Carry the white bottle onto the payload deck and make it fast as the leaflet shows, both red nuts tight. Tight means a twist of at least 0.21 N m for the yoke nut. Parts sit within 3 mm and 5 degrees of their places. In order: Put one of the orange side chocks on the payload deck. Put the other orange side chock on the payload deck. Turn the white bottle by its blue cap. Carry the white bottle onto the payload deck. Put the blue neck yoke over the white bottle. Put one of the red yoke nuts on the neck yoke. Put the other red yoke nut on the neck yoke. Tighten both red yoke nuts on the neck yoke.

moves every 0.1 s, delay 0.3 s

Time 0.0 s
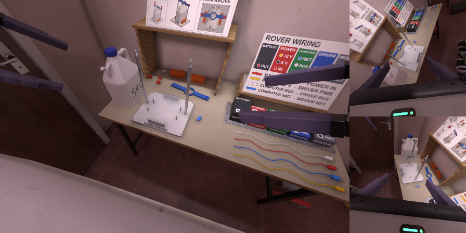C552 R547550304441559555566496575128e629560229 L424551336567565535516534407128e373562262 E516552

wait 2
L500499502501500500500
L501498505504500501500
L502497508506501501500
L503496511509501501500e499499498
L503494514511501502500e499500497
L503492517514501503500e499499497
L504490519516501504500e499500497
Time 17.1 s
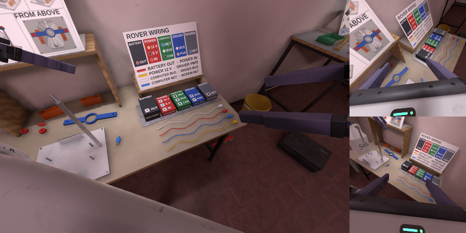C552 R547550304441559555566496575128e629560229 L410556346527572564593499462124e371560253 E516552

L480532510494484502500
L479535507494485501500
L478538505494485500500
L478541503494485500500e499498497
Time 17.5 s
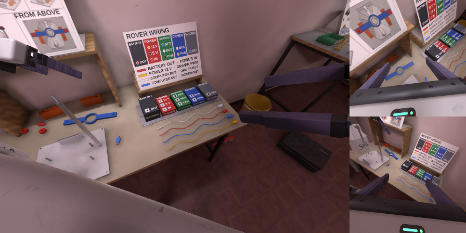C552 R547550304441559555566496575128e629560229 L403569352509579560599500485124e369556255 E516552

L479543501495486500500e499498495
L478544498496486500500
L478544496496487500500
L478544495497488499500
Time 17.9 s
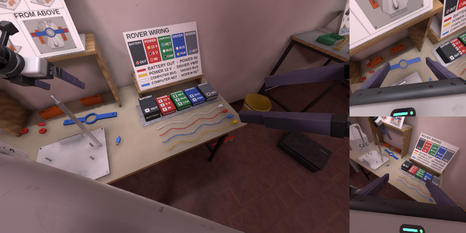C552 R547550304441559555566496575128e629560229 L393586354496585553600500508124e369555254 E516552

L478544496498489499500
L477543497499489500500
L474541499500488500500e501503499
L471538502501487501500
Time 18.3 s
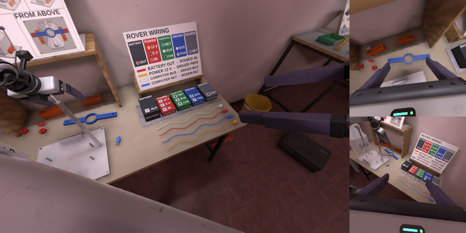C552 R547550304441559555566496575128e629560229 L383606353488588547596499527124e369557251 E516552

L468535506502487501500
L464529511504488502500
L460524515505488503500
L458518518507488505500
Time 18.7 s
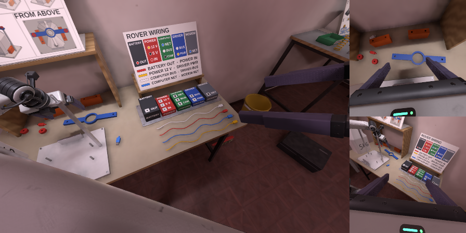C552 R547550304441559555566496575128e629560229 L371623353479588543590500544124e370559250 E516552

L456512521509489507500
L455507520510491508500
L455504519511493509500
L460501517511494509500
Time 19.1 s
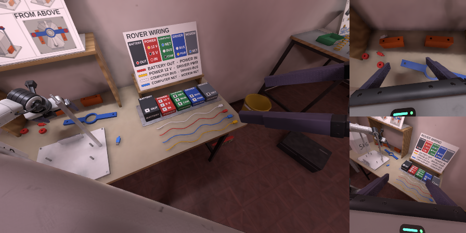C552 R547550304441559555566496575128e629560229 L354633360466582545580500560124e371561255 E516552

L466499514509495508500
L476498509507497506500
L485498506505498504500
L493498503
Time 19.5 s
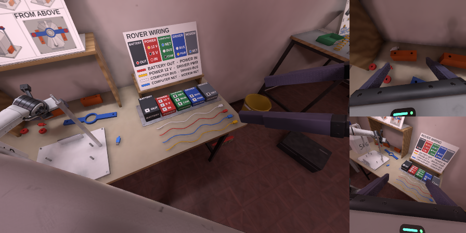C552 R547550304441559555566496575128e629560229 L335635367451570552573500568124e375568259 E516552

hold
hold
hold
L498503502
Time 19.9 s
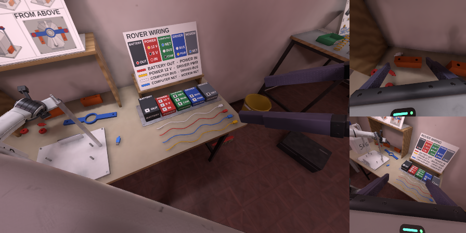C552 R547550304441559555566496575128e629560229 L330635370447565555572500570124e378572261 E516552

L496507504500500501500
L493512507
L491516509
L491518510501500500500
L492516509
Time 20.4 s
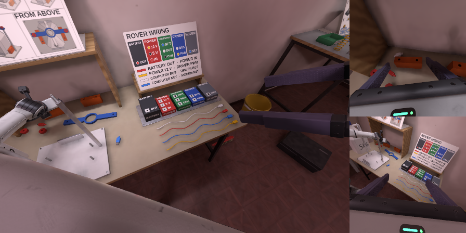C552 R547550304441559555566496575128e629560229 L329636370446564555572500570124e379573262 E516552

L493513507
L494510506
L496508505
L498505503
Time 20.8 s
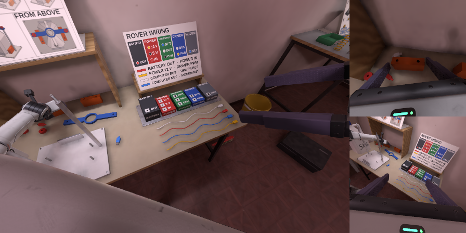C552 R547550304441559555566496575128e629560229 L325644374446564555572500570124e384576270 E516552

hold
hold
L500500500500500500460
L500500500500500500460
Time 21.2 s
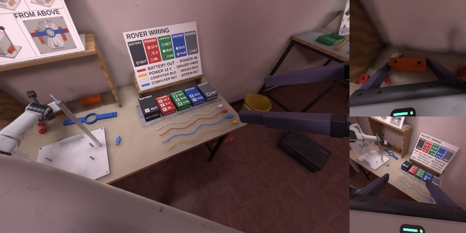C552 R547550304441559555566496575128e629560229 L323647376446564555572500570124e387577275 E516552

L500500500500500500460
L500500500500500500460
L500500500500500500490
L500500500500500500490
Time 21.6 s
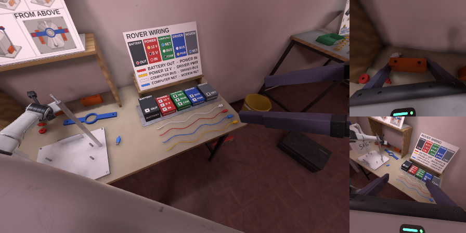C552 R547550304441559555566496575128e629560229 L323647376446564555572500570112e387577275 E516552

L500500500500500500490
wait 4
L500496500
L501492500
L505486500500502500500
L513483500500504500500
L524479499500507500500
L535478498500510500500
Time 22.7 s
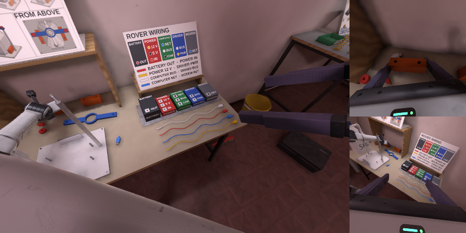C552 R547550304441559555566496575128e629560229 L323646376446564555572500570112e387577274 E516552

L543477497500512500500
L548476495500513500500
L547472493500512500500e482475479
L543468492500509499500
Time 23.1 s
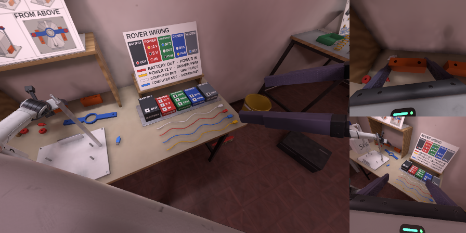C552 R547550304441559555566496575128e629560229 L333637376452564560578500562112e380573264 E516552

L539463491500506499500
L534460489500504500500
L529456487
L524454486
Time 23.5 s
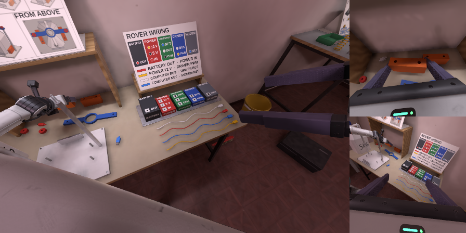C552 R547550304441559555566496575128e629560229 L353625373462564567587500549112e372564255 E516552

L520453485500499500500
L518452483
L516452480e499498493
L515453478500501500500
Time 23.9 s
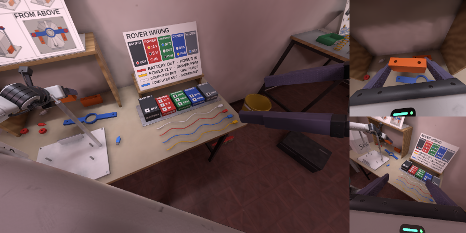C552 R547550304441559555566496575128e629560229 L367606367465564569589500545112e370560248 E516552

L514457474499504500500
L512459470500507500500
L510465466500510500500
L509471464500513500500
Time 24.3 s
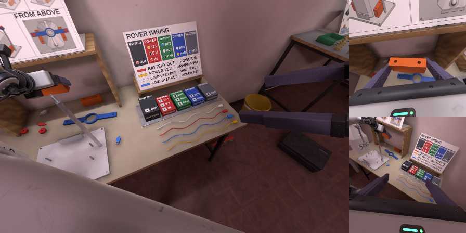C552 R547550304441559555566496575128e629560229 L374586359465564569589500545112e370560244 E516552

L507479463500516500500e513518469
L506486464500518500500
L506494466500519500500
L507502469500519500500
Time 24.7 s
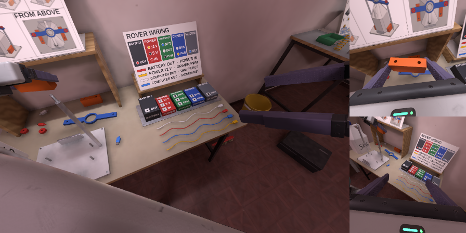C552 R547550304441559555566496575128e629560229 L380570344476564573595500531112e373567235 E516552

L509509472500518499500
L510516474500518499500
L513523477500519500500
L516529480500519500500
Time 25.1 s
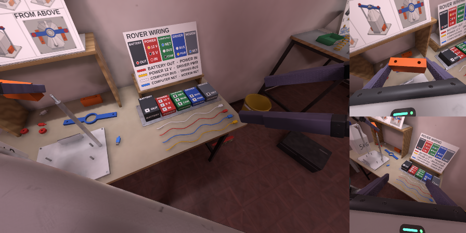C552 R547550304441559555566496575128e629560229 L383568329497564577600501503112e380575222 E516552

L518537483499518499500
L519542486499518500500
L520546490500518500500
L520549492500518500500
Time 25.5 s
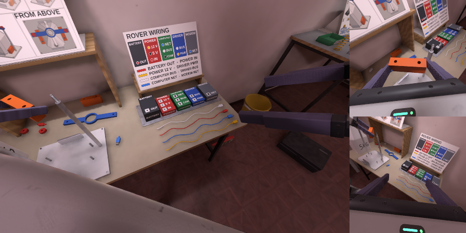C552 R547550304441559555566496575128e629560229 L389577319519564575597501475112e390582212 E516552

L520551495500518500500
L518552497499517500500
L515552499499517501500
L513551501500517501500
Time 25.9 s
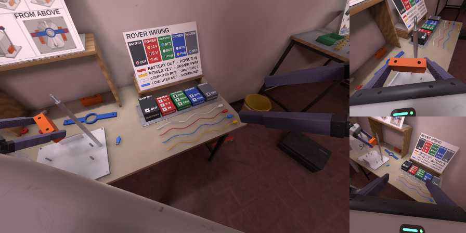C552 R547550304441559555566496575128e629560229 L398597314539563567586500450112e399588208 E516552

L511546503500515501500
L509539504499513501500
L505528503499509501500
L503517502500505500500
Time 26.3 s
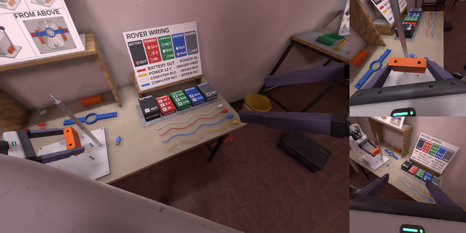C552 R547550304441559555566496575128e629560229 L405620314555563554570500429112e401591211 E516552

L501507501500502500500
L500501501
hold
hold
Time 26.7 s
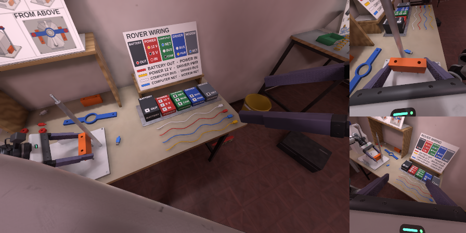C552 R547550304441559555566496575128e629560229 L408633315562564545559500419112e399592217 E516552

L499501500
L499502500500501501500
L500504500
L500505500
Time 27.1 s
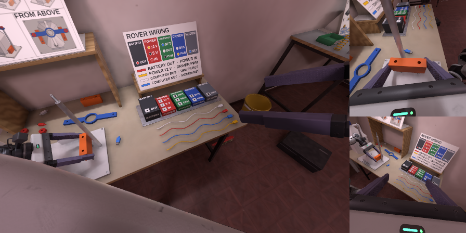C552 R547550304441559555566496575128e629560229 L408634316562564545559500419112e398592218 E516552

L500506500
L500506500
L500507499
L500507499e505504501
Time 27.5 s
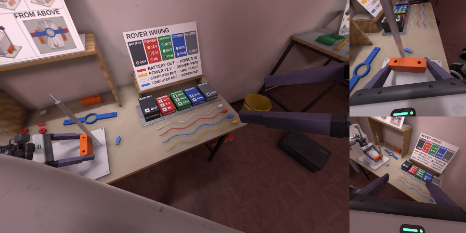C552 R547550304441559555566496575128e629560229 L407636316562564545558500418112e398592218 E516552

L500505500
L500503501
L500501500
hold
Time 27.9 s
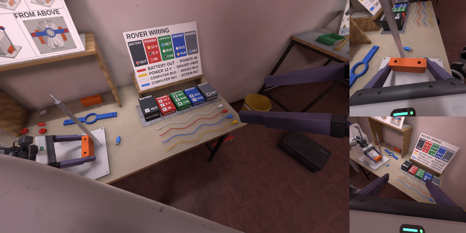C552 R547550304441559555566496575128e629560229 L408639315562564545558500418112e400593218 E516552

hold
L500500500
hold
L500502500
L500505500
L500508500
